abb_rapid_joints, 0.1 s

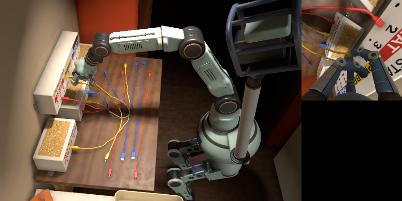R joints -4 19 71 -5 50 8, 654 36 205, 50 -1 -87, 87 -3 50, 17, tips 0 28 101, 11 0 142, -11 1 142. Torso joints 148. Base. Camera 345 938 1129, -2 -67 -74, -100 -5 7
MoveAbsJ [-4.4,18.5,70.6,-4.7,49.6,7.9], vmax, fine, tool0;
g_MoveTo 17.2;
Set_thumb [0.0,28.2,101.4];
Set_index [10.9,-0.2,142.2];
Set_middle [-10.7,0.6,142.2];
Set_torso [147.6];
Set_base [0.0,0.0,0.0];

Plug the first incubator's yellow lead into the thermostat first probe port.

MoveAbsJ [-4.6,19.5,70.3,-4.8,48.9,8.1], vmax, fine, tool0;
g_MoveTo 19.8;
Set_thumb [0.0,28.3,101.9];
Set_index [-13.0,-1.6,127.7];
Set_middle [12.8,-1.1,128.0];
Set_base [0.1,0.0,0.0];
